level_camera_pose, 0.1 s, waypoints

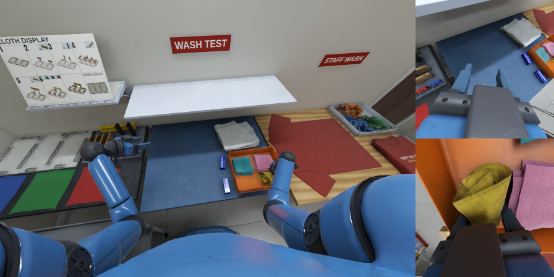R 425 864 356, 1 100 -8, -22 8 97, 66. L -333 576 427, 42 62 66, 85 0 -53, 58. Base. Head -6 52. Camera 1671, 0 79 62, 100 0 0
R606716339501600492478508597066 L417644357542562566585500447058 B500500500 E500500

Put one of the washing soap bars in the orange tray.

R606713339502600493477507597066 L417644357542562566584500446058 B500499500
